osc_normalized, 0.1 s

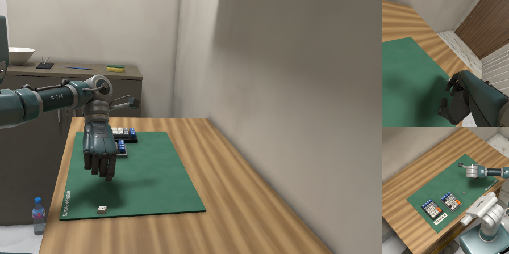R 496 -278 50, -3 2 -100, 36 -93 -3, 8, tips 18 31 106, 18 64 108, 7 44 74, -10 40 66, -21 39 59. Base. Camera 634 -1065 463, 8 95 -32, 99 -5 9

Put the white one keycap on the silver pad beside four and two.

[0.004, -0.141, -0.021, -0.010, -0.012, -0.190, 0.83, 0.000, 0.000, 0.000, 0.000, 0.000, 0.000, 0.000, 0.000, 0.000, 0.000, 0.000, 0.000, 0.000, 0.000, 0.000, 0.000, 0.000, 0.000]
